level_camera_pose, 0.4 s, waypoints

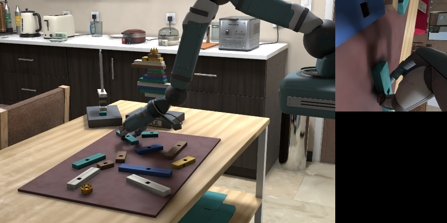R -137 503 1457, -34 73 59, -87 0 -50, 11, tips 16 29 124, 16 66 125, 6 44 71. Base. Camera 526, 0 27 96, 100 1 0
R466626614466573559413500450011t500500500i500500500m500500500 B500500500

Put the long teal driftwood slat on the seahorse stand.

R466615617467573559413500451000t502520494i502481494m500500496
